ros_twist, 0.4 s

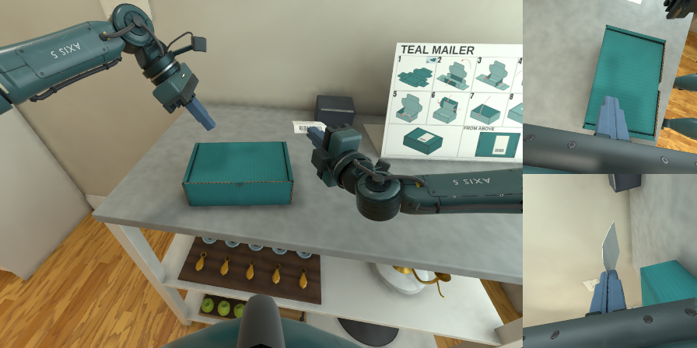R 549 -116 136, 95 31 -5, -5 0 -100, 0. L 568 117 150, 1 -51 -86, -100 -2 0, 0. Base. Head 0 42. Camera 113 0 407, 74 0 -67, 0 -100 0

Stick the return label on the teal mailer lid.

right_twist: {linear: {x: -0.127, y: 0.214, z: 0.000}, angular: {x: -0.01, y: 0.00, z: 0.14}}
right_gripper: {position: 0.000}
left_twist: {linear: {x: 0.000, y: 0.000, z: 0.000}, angular: {x: 0.00, y: 0.00, z: 0.00}}
left_gripper: {position: 0.000}
cmd_vel: {linear: {x: 0.000, y: 0.000}, angular: {z: 0.000}}
head: {pan: 0.00, tilt: 0.00}
